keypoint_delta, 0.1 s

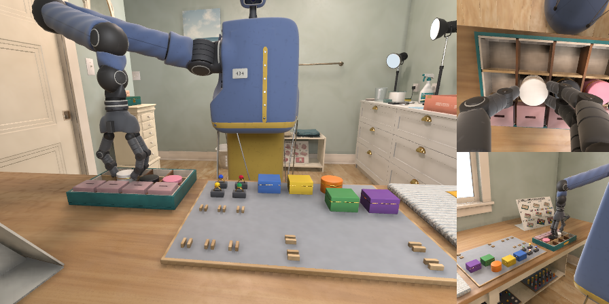R -311 234 695, 0 100 -1, 99 0 -14, 47, tips 0 -36 176, 15 34 178, -15 34 178. Base. Camera 1059, -1 26 97, 100 2 0

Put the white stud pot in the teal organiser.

R500500500496499501505499499t500497500i500503500m500503500 B500500500
